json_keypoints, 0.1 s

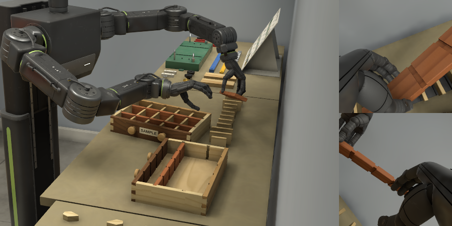R 552 126 146, 73 23 -64, 50 45 74, 44, tips 13 11 104, 18 67 106, 3 68 105, -11 68 102, -23 69 92. L 576 297 132, -16 -45 -88, -86 -36 35, 37, tips 15 -15 104, 19 -65 105, 4 -65 105, -10 -63 102, -24 -71 92. Base. Camera 1194 -1267 720, -45 81 -38, 87 50 4
{"right": {"points": [464.4, 98.5, 223.1, 536.1, 112.0, 122.6, 568.4, 140.6, 169.9], "thumb": [12.8, 11.0, 104.3], "index": [18.1, 67.3, 105.6], "middle": [2.9, 68.0, 105.4], "ring": [-10.7, 67.7, 102.0], "little": [-23.0, 69.4, 92.1]}, "left": {"points": [595.4, 350.8, 238.0, 550.8, 286.9, 142.3, 600.5, 307.9, 122.4], "thumb": [14.6, -14.9, 104.4], "index": [18.6, -65.0, 105.4], "middle": [4.0, -64.8, 105.5], "ring": [-10.1, -63.2, 102.3], "little": [-23.5, -71.5, 92.4]}, "base": [0.0, 0.0, 0.000]}

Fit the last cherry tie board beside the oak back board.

{"right": {"points": [443.6, 152.0, 216.6, 532.3, 174.9, 132.7, 552.8, 203.0, 186.6], "thumb": [12.9, 11.4, 104.3], "index": [18.0, 67.5, 105.7], "ring": [-10.7, 67.8, 102.0], "little": [-23.1, 69.6, 92.1]}, "left": {"points": [591.1, 341.2, 239.0, 551.3, 274.2, 145.3, 587.5, 289.1, 128.9], "thumb": [16.2, -57.3, 85.0], "index": [17.4, -39.7, 98.2], "middle": [4.1, -49.7, 101.1], "ring": [-10.1, -57.1, 101.3], "little": [-23.1, -71.2, 92.1]}, "base": [0.1, -0.1, 0.000]}
